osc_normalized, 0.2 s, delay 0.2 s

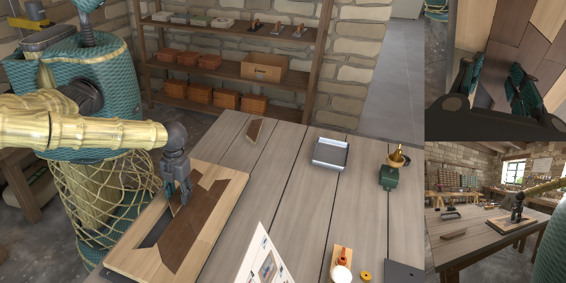R 521 -360 55, 0 1 -100, 99 -15 0, 48. Camera 841 -1050 800, -23 78 -58, 96 27 -1

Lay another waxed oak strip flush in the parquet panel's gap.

[0.000, 0.000, 0.000, 0.000, 0.000, 0.000, -0.31]
